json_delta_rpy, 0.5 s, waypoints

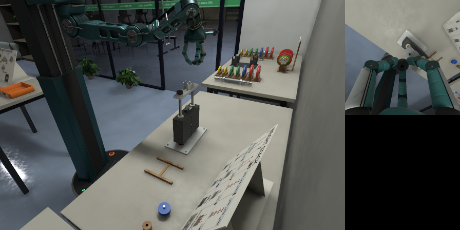R 669 11 387, 0 3 -100, -15 -99 -3, 22, tips 0 -19 152, 17 10 151, -17 10 152. Base. Camera 808 -882 636, -24 82 -51, 97 26 -4

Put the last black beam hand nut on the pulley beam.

{"arm": {"position": {"x": 1.1, "y": 3.4, "z": -0.7}, "rotation": {"roll": -0.1, "pitch": 0.1, "yaw": 0.0}, "grip": 0.05, "thumb": {"thumb_x": 0.0, "thumb_y": 22.2, "thumb_z": -11.9}, "index": {"index_x": -22.1, "index_y": -17.1, "index_z": -15.2}, "middle": {"middle_x": 23.0, "middle_y": -18.0, "middle_z": -16.0}}, "base": {"forward": -7.9, "left": 0.2, "turn_left": -3.0}}
